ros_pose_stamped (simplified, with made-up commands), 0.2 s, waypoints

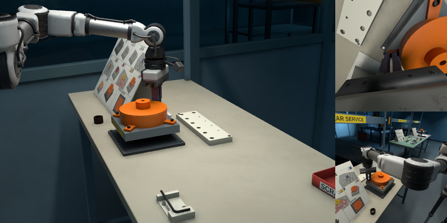R 701 209 85, 0 0 -100, -67 -74 0, 8. Base. Camera 263 -946 490, 36 87 -33, 92 -39 -3
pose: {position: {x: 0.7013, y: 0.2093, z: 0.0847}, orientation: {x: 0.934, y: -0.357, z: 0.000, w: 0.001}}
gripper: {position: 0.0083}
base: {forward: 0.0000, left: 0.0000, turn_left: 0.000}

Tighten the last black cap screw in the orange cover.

pose: {position: {x: 0.7004, y: 0.2097, z: 0.0858}, orientation: {x: 0.871, y: -0.492, z: 0.000, w: 0.001}}
gripper: {position: 0.0233}
base: {forward: -0.0001, left: 0.0001, turn_left: 0.000}
